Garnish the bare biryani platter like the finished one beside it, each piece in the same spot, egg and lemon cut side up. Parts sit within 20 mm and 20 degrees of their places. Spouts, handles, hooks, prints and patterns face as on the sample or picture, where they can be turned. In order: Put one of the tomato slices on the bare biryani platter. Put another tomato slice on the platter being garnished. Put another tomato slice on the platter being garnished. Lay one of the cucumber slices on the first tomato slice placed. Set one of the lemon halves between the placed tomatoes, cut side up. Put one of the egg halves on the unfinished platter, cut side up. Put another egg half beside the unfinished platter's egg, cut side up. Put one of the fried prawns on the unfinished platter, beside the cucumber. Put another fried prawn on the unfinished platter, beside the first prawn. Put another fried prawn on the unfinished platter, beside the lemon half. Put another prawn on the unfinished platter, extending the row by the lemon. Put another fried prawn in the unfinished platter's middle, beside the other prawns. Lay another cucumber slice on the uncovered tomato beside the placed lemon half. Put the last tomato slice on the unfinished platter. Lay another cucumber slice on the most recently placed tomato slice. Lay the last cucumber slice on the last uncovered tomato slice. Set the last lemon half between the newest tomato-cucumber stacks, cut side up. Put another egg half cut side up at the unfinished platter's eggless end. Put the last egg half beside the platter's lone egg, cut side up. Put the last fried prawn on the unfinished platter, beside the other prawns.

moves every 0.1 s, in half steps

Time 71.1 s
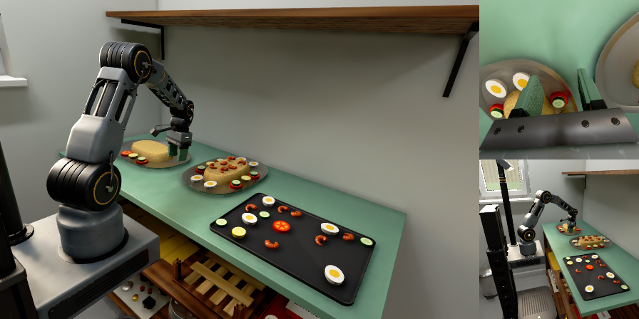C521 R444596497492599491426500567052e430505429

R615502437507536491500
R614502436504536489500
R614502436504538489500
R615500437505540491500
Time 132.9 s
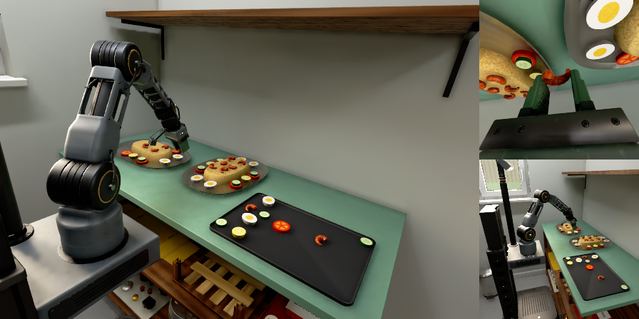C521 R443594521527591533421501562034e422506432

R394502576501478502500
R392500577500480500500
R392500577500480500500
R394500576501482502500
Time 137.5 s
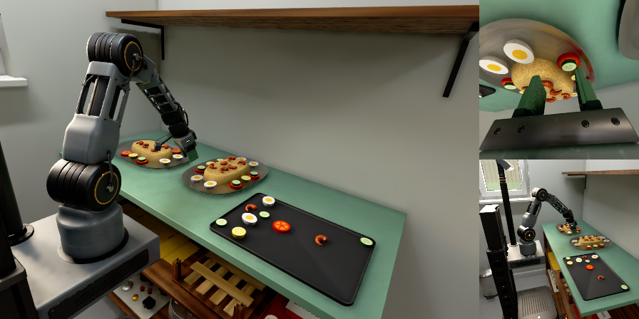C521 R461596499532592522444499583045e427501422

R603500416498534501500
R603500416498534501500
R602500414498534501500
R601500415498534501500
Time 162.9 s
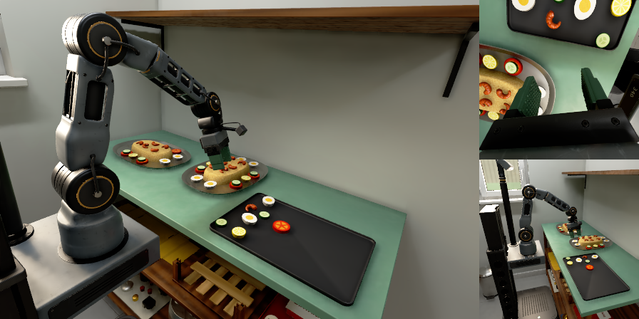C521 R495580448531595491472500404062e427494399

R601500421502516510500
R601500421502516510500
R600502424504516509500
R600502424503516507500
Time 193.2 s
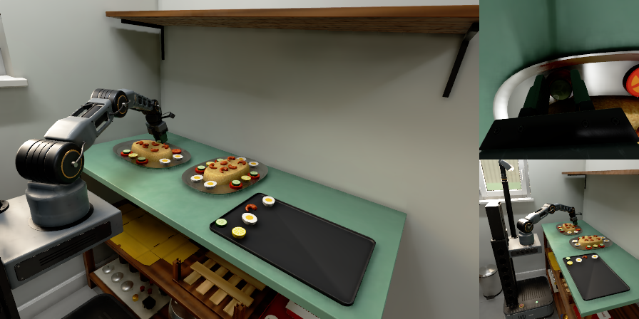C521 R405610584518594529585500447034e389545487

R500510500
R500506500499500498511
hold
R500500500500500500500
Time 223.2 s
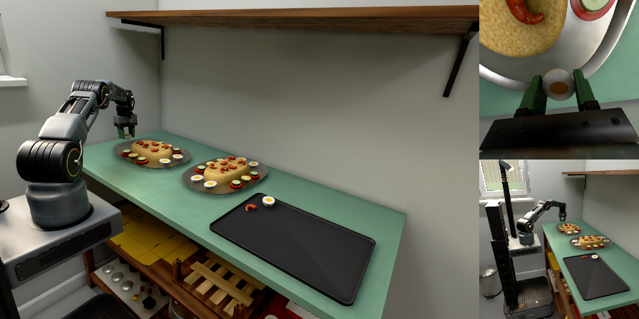C521 R366603568500600500439501421042e375538485

R507532495
R505544496
R502542499
R500534500
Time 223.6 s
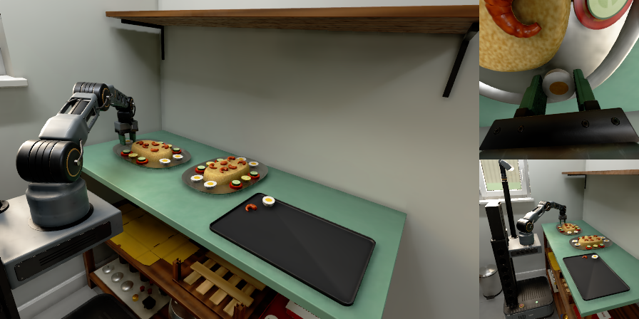C521 R367612567501600500439501421042e375540486

R500524500
R500514500
R500506500500500500511
R500502500
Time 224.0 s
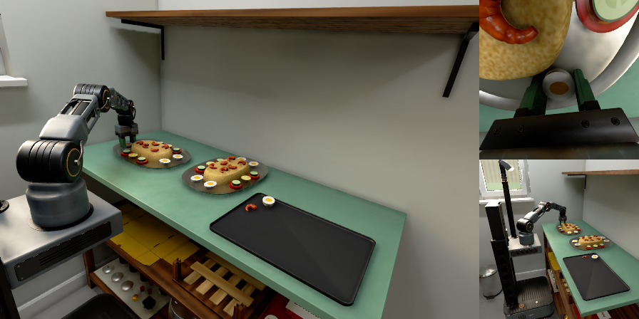C521 R367615567501600500439501421042e375542486

hold
hold
hold
hold
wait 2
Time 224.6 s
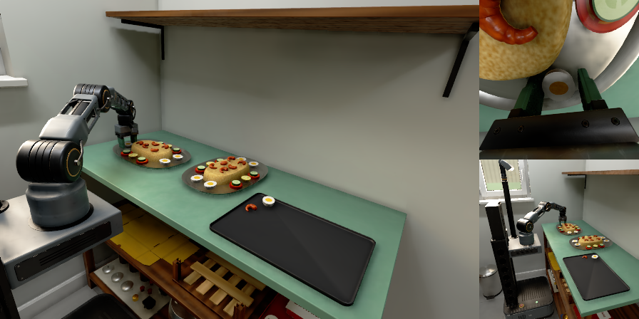C521 R367615567501600500439501421053e375542486

R500480500
R503458497
R519434488501502502500
R540428472501506502500
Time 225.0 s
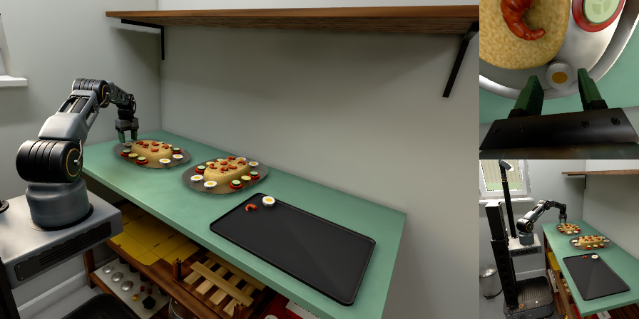C521 R369605566500600501438501421053e376537484

R568436455502510504500
R589456440502514504500
R601476430502516504500
R604488429503516503500
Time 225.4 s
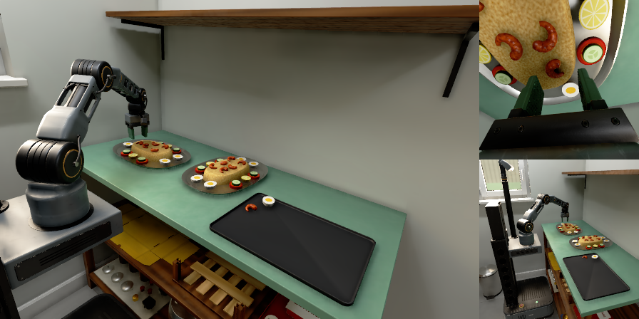C521 R388597553497600503431500428053e384521474

R604496429503518503500
R604498429503520503500
R604498429503520503500
R606498428504522505500
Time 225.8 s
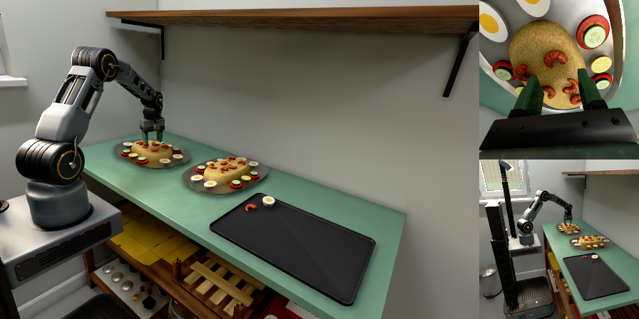C521 R410597539495600507421500438053e393511463

R604500429504522505500
R604500429506524504500
R604498429505524502500
R605498431505524502500
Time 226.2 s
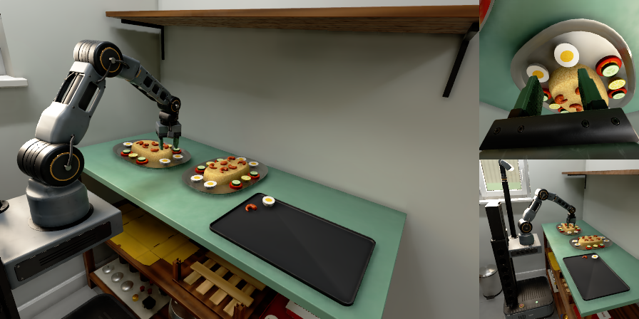C521 R432597524494599512412500453053e400506453

R605498431505524502500
R605498431505524502500
R606498428507524501500
R605498431507526501500
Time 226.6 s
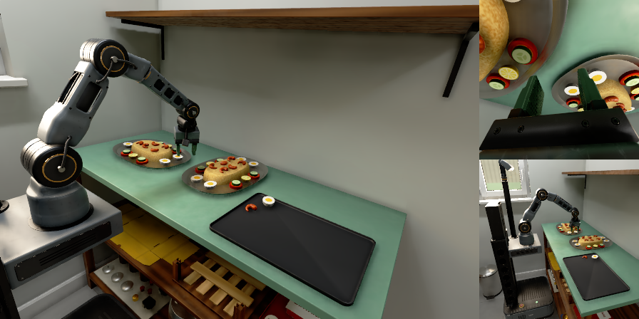C521 R454596509495598518405500469053e408505446

R605498431507526501500
R605500431507524501500
R607500430507524501500
R606500428507524501500
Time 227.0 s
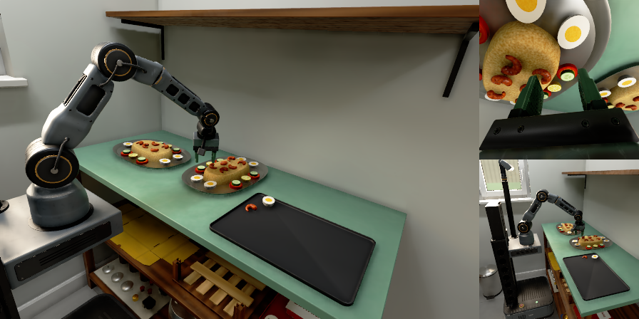C521 R473596497496597523401500484053e416506440

R607498430506524499500
R607498430506524499500
R607500430506522499500
R606500428506520499500
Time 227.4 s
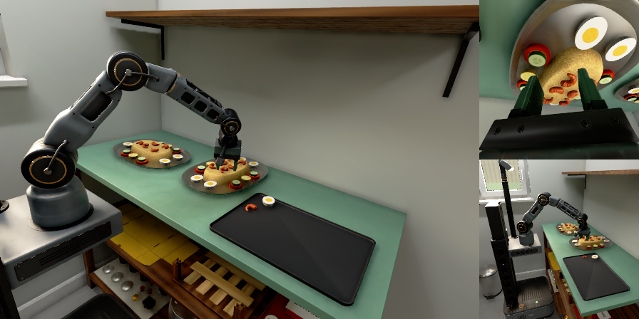C521 R498596480500596529400500503053e427511435

R606502428504520500500
R606504428504520498500
R607510430506518498500
R603516431506516498500
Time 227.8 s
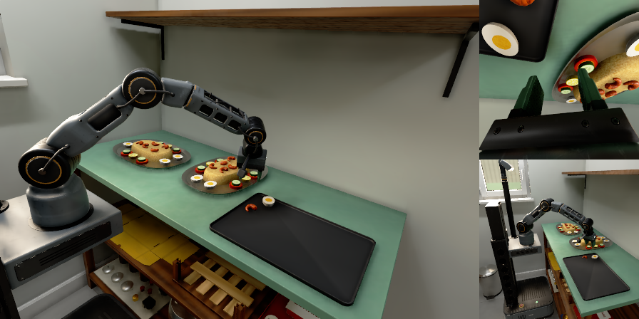C521 R517597467504595531401500514053e439520430

R593528438504514498500
R580540448504512498500
R553544466502508499500
R529542481501506497500
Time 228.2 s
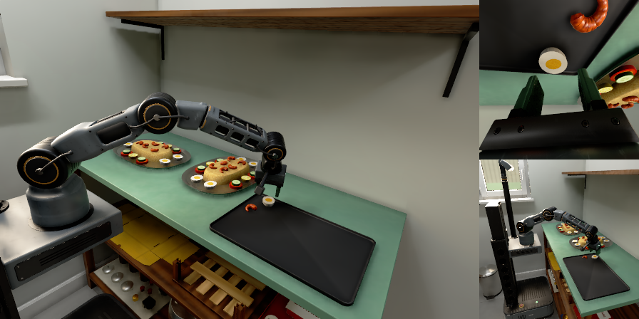C521 R534605456507594533403499523053e450535425

R509526496
hold
R500500500500500500500
R500498500
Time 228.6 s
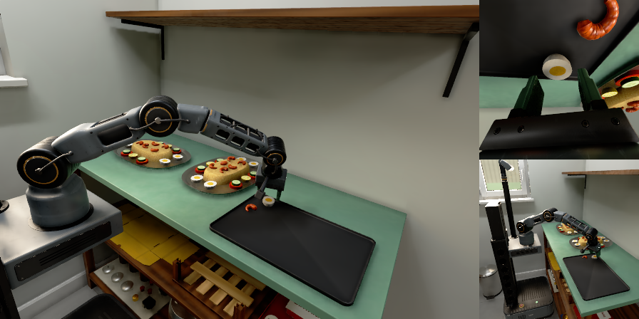C521 R535607456508594533403500524053e451537425

hold
R499502503
R501516508
R506530513500500500497
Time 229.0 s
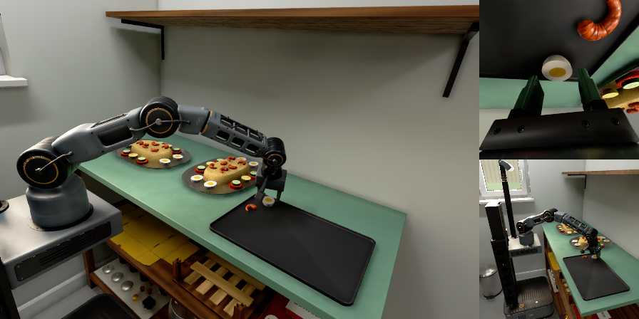C521 R535609457508594533403500524053e451538425

R506532513
R501522508
R500510504
R501504502500500500497
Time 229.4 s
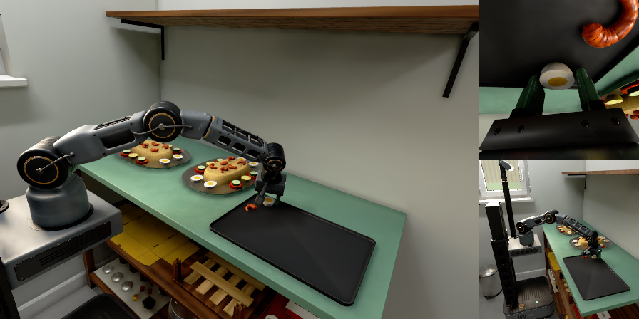C521 R536613458508594533403500524047e452541426

hold
R500500500500500500497
hold
R500500500500500500497
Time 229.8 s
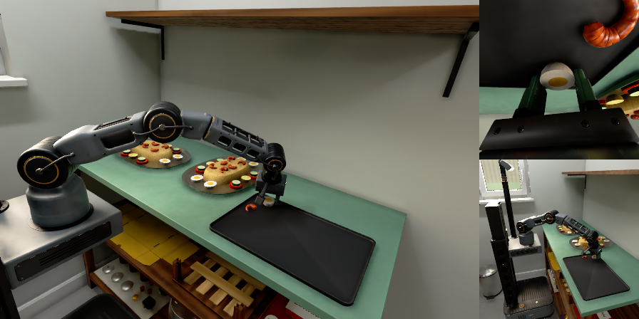C521 R536613458508594533403500524042e453541426

hold
hold
R498480501
R497458503500498500500
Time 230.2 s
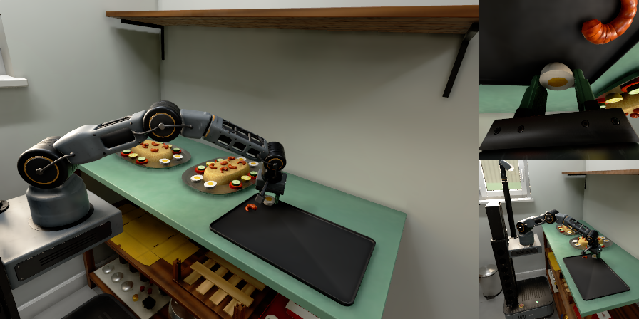C521 R536611458508594533403500524042e452541426

R484434513500494500500
R465422526500492500500
R440428548500488500500
R418446564500486500500
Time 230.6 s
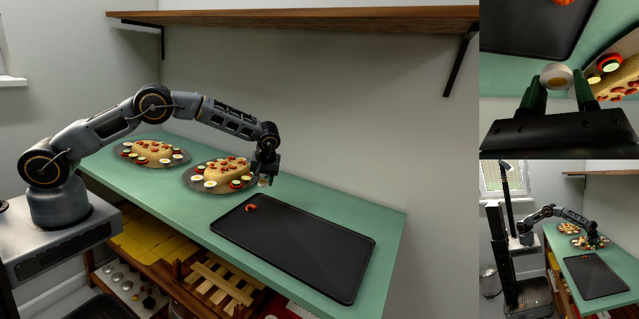C521 R527597465506594534402500517042e446530428

R405470578500484500500
R400484580500484500500
R400494580499482503500
R400498580499480503500
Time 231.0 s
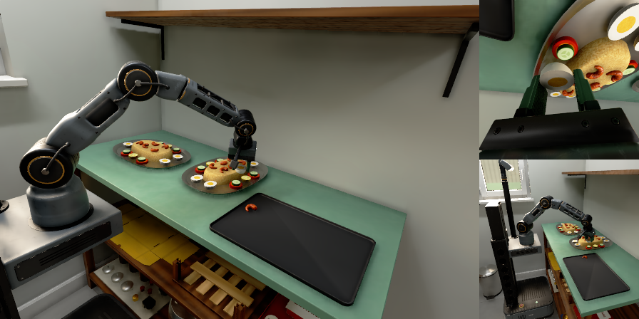C521 R506593482502594534400500505042e434517434

R400500580500478500500
R401500578500478500500
R399500579501476502500
R401500578501476502500
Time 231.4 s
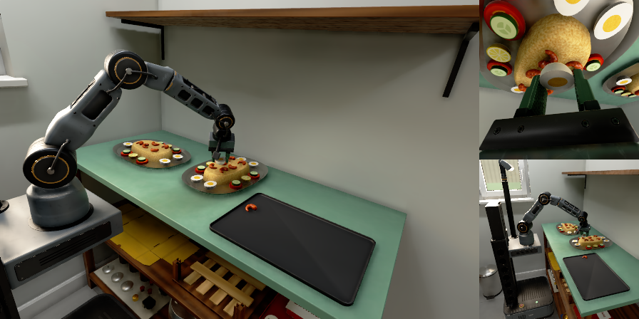C521 R485594498496594534401500489042e424511439

R400500580500476500500
R400498580500476500500
R400500580500476500500
R401500578501474502500
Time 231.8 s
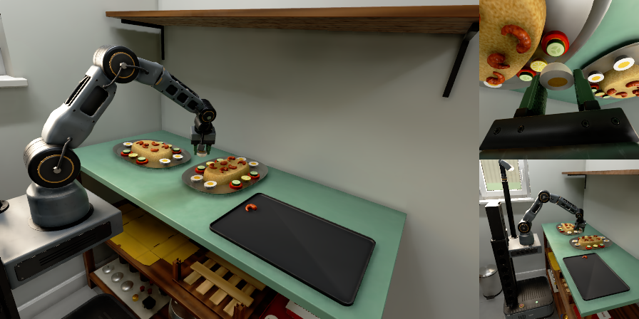C521 R467594512492594533403501474042e416508445

R401500578501474502500
R401500578501474502500
R400500580500476500500
R400498580500476500500
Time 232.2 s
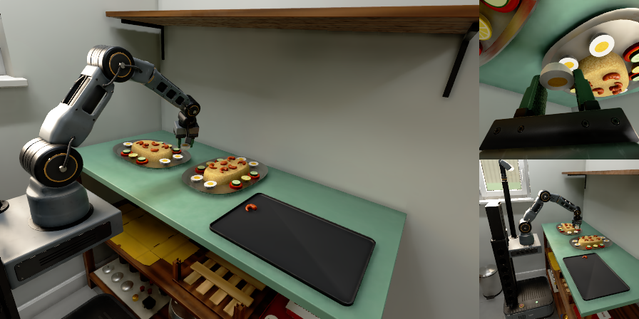C521 R443594531485594530411500455042e409509452

R401498578500476500500
R401500578501476502500
R401500578501476502500
R401500580502476499500
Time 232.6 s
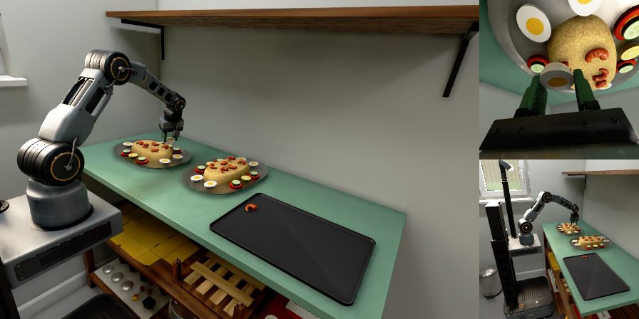C521 R425594545480594527419500442042e403512461

R401500578502478499500
R400500580501480502500
R400500580501480502500
R403502579500482500500
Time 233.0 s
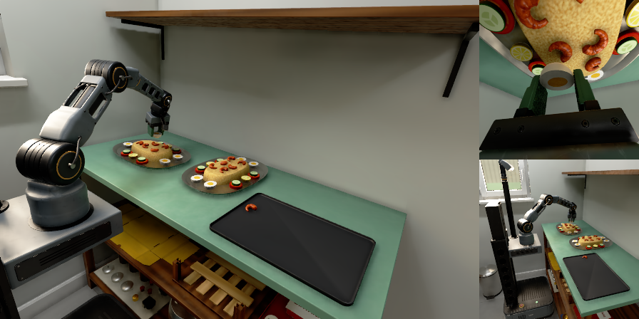C521 R401594563476594524430500429042e396520471

R401506578500482500500
R401510578501484502500
R411518571503486501500
R423524564502490499500
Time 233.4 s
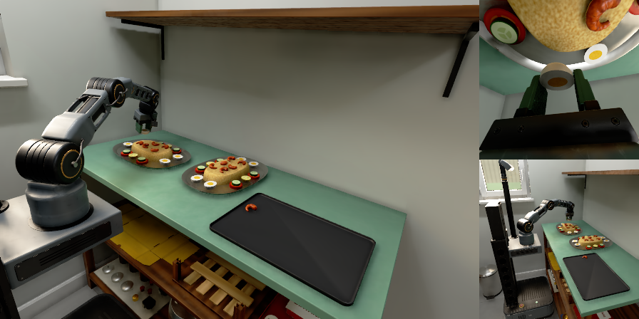C521 R382596578473594521438500421042e389535483

R445532545500492500500
R468534527
R490520511503498501500
hold
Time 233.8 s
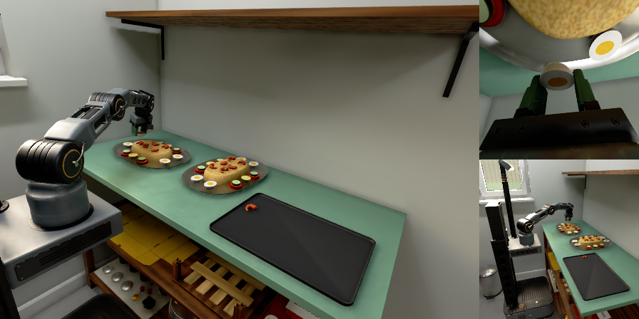C521 R375602583473594520440500420042e385548489

R502498499
hold
hold
R501516502500498500500
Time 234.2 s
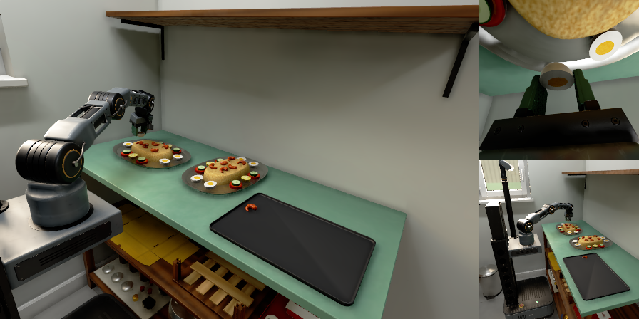C521 R376602583473594521440500420042e385548489

R501534502
R503546501
R502542499
R502532499
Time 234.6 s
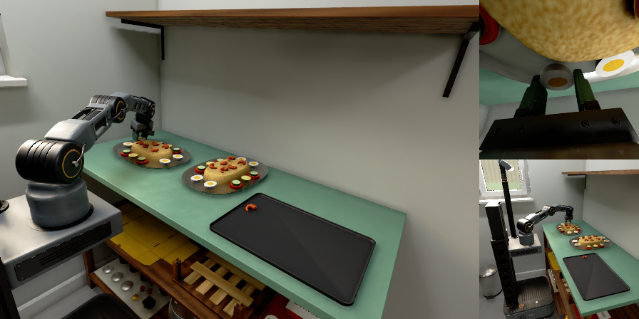C521 R376609584473594520441500419042e386551490

R500524500
R500514500
R500508500500498500511
hold
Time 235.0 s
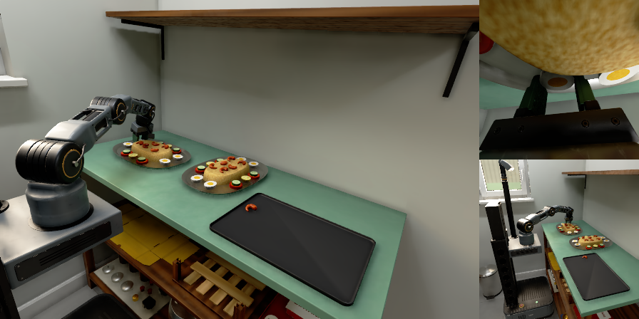C521 R376613584472594520442500419042e386552490

hold
hold
hold
hold
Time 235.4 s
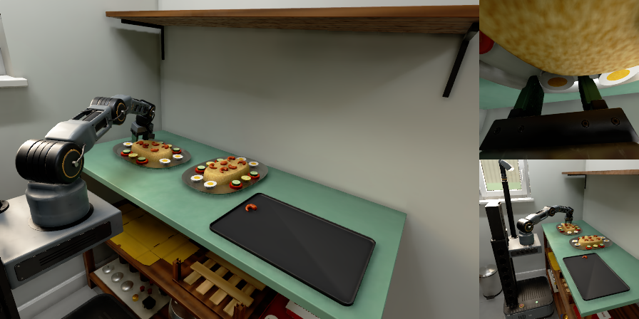C521 R376613584472594520442500419053e386553490

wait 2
R500482500
R505462496
R519440483499502498500
R537432464497504499493
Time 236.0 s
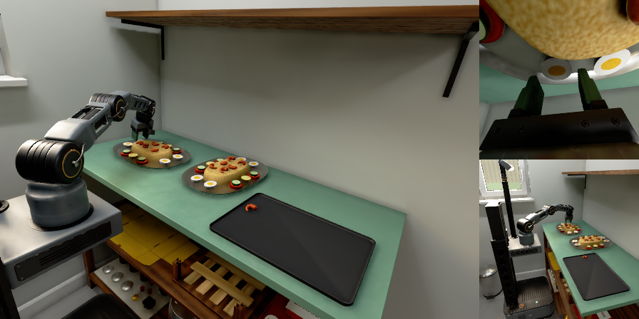C521 R377608583472594520442500419053e386547489

R558438442497504499500
R577456425497504497500
R587478414496504495500
R589490414496504495500
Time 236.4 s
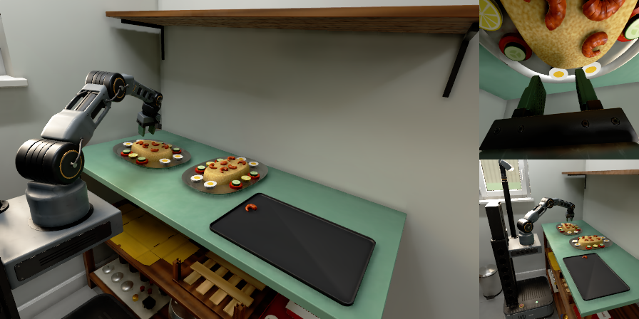C521 R392597568475595519439500421046e392527478

R590498411496506495500
R592500410496506495500
R591502413496506495500
R591502413496506495500
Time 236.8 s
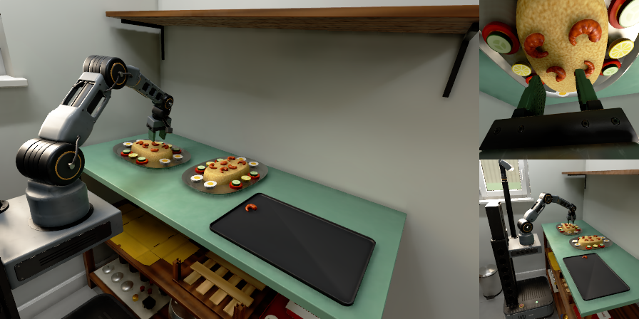C521 R408596552478596518436500423046e398516467

R591502413493506494500
R591500413493508494500
R593502412493508494500
R592502410495508493500
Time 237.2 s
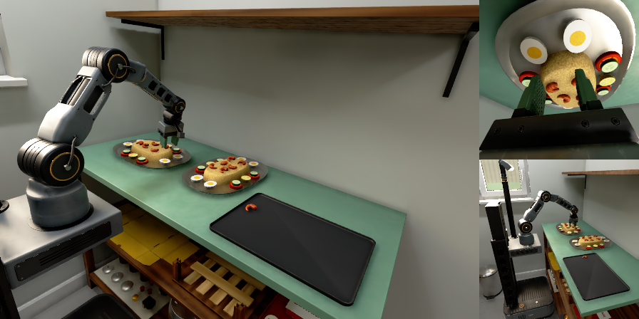C521 R427597534483597516432500427046e404510457

R593502412495508493500
R593500412493508494500
R591502413493506494500
R591502413493506494500
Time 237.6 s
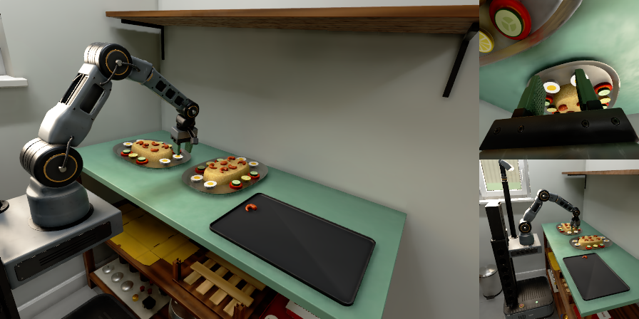C521 R446597516487598513428500430046e409507449

R591502413493508494500
R593502412493508494500
R591502413493508494500
R591502413493508494500
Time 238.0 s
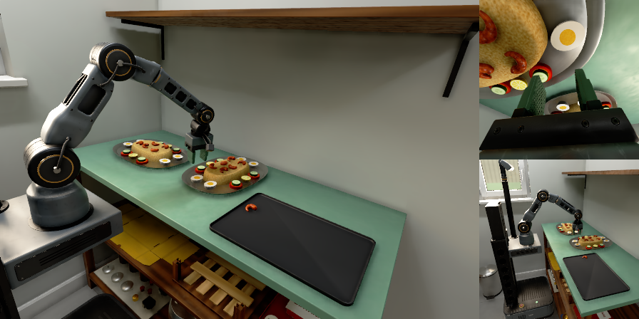C521 R465597498492599510425500434046e415507443

R591502413494508496500
R593500412494506496500
R592500410494506496500
R591502413493506494500
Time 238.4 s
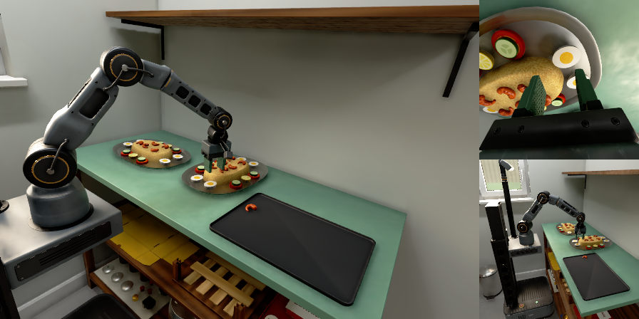C521 R486597477495600506421500439046e423509437

R589504414495506493500
R591506413496506495500
R590512411495506498500
R589520414495506498500
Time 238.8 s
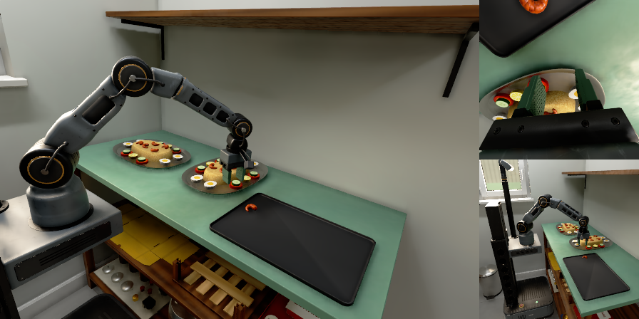C521 R505599459498600503419500442046e433515432

R579532425497504497500
R566540437497502497500
R543544459497502497500
R522540480
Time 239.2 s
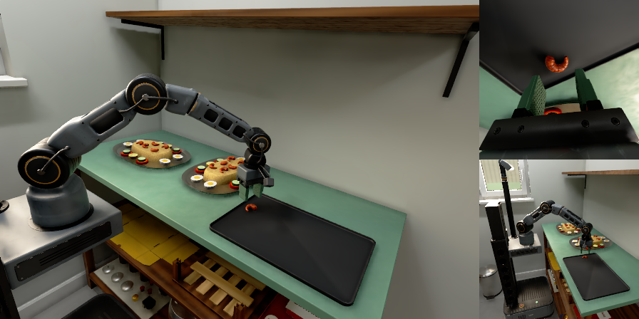C521 R518605446499600500417499444046e443524428

R507524495
R502510499
hold
hold
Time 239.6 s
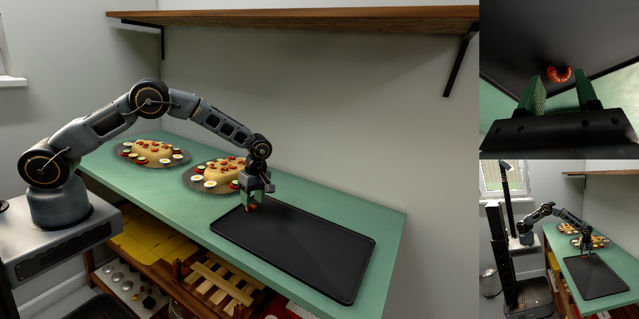C521 R519609445500600500417500444046e444526428

hold
hold
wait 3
R500516500500498500500
R499532498500496500497
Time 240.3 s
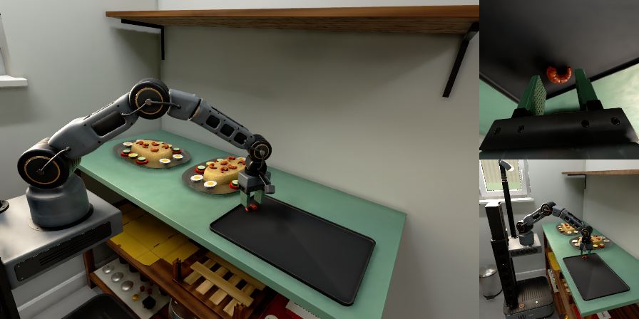C521 R519611445500600500418500443046e444526428

R499536498
R500524500
R498512501
R500504500500500500497
